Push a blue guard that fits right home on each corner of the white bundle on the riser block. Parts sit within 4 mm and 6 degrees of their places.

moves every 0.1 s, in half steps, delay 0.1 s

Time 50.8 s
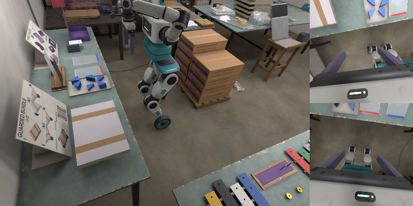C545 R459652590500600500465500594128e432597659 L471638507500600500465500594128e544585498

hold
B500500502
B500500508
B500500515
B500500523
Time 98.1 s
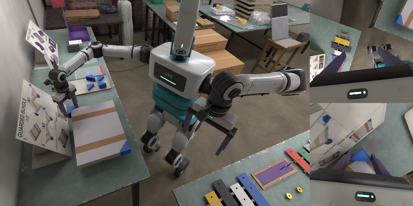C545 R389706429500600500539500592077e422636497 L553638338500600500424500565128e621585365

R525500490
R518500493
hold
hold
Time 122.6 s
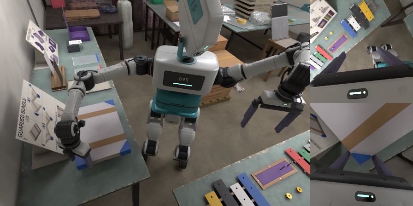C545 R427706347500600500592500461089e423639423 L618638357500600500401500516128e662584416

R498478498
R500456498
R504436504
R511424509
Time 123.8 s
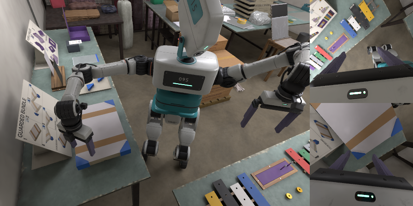C545 R432684352500600500592500461089e422631425 L618638357500600500401500516128e662584416

hold
hold
hold
hold
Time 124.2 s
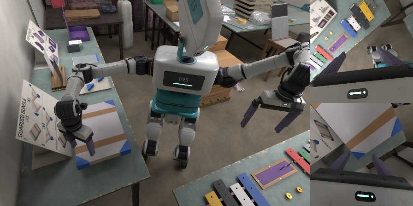C545 R432684352500600500592500461089e422631425 L618638357500600500401500516128e662584416

hold
hold
hold
hold
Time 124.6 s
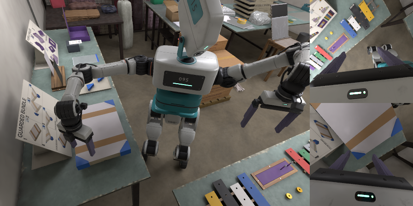C545 R432684352500600500592500461089e422631425 L618638357500600500401500516128e662584416

done
